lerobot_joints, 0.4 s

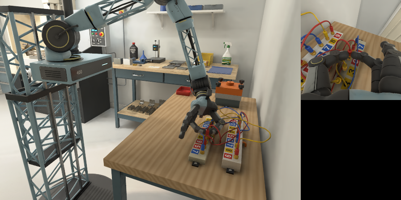R joints -26 62 -8 100 111 -59 64, 724 -19 947, 21 -86 -48, -96 -26 6, 5, tips 0 -18 159, 30 95 177, 0 10 162, -30 95 177. Torso joints 665. Base. Camera 752 -766 1350, -31 88 -35, 94 33 0
{"j1.pos": -26.4, "j2.pos": 62.2, "j3.pos": -8.5, "j4.pos": 100.0, "j5.pos": 111.2, "j6.pos": -59.1, "j7.pos": 63.8, "grip.pos": 3, "thumb_x.pos": 0.0, "thumb_y.pos": -18.0, "thumb_z.pos": 158.7, "index_x.pos": 30.3, "index_y.pos": 94.7, "index_z.pos": 176.7, "middle_x.pos": 0.0, "middle_y.pos": 9.8, "middle_z.pos": 161.7, "ring_x.pos": -30.3, "ring_y.pos": 94.8, "ring_z.pos": 176.6, "t1.pos": 665.1, "forward.pos": 0.0, "left.pos": 0.0, "turn_left.pos": 0.0}

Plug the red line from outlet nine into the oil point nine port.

{"j1.pos": -26.5, "j2.pos": 62.3, "j3.pos": -8.5, "j4.pos": 100.1, "j5.pos": 111.1, "j6.pos": -59.1, "j7.pos": 63.8, "grip.pos": 0, "thumb_x.pos": 0.0, "thumb_y.pos": 2.2, "thumb_z.pos": 145.9, "index_x.pos": 30.3, "index_y.pos": 93.8, "index_z.pos": 176.7, "middle_x.pos": 0.0, "middle_y.pos": -20.1, "middle_z.pos": 138.7, "ring_x.pos": -30.3, "ring_y.pos": 94.7, "ring_z.pos": 176.7, "t1.pos": 665.1, "forward.pos": -0.1, "left.pos": 0.0, "turn_left.pos": 0.0}
